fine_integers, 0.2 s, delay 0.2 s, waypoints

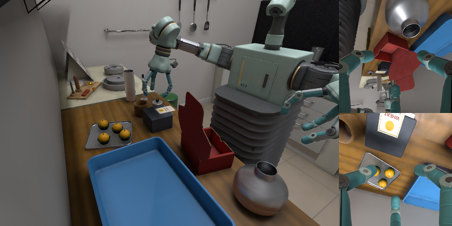R 507 -201 204, 22 -6 -97, 35 94 2, 71, tips 0 -43 147, 38 22 147, -38 22 147. L 374 290 250, 26 -50 -82, 73 66 -17, 81, tips 0 49 147, 42 -24 147, -42 -24 147. Base. Camera 884 399 503, -53 -69 -50, -80 60 2
50673,-20092,20411,5196,28670,-346,7112,0,-4335,14669,3780,2189,14686,-3777,2188,14686,37367,28990,25047,9982,24321,-5279,8145,0,4913,14688,4201,-2427,14653,-4206,-2422,14655,0,0,0

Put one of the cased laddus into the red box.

60951,-22236,11820,7986,28237,691,4994,0,-3735,14551,3079,1748,14570,-3077,1747,14570,37369,28929,25057,9986,24326,-5282,8176,0,4988,14701,4270,-2463,14589,-4270,-2461,14591,-11,-3,0
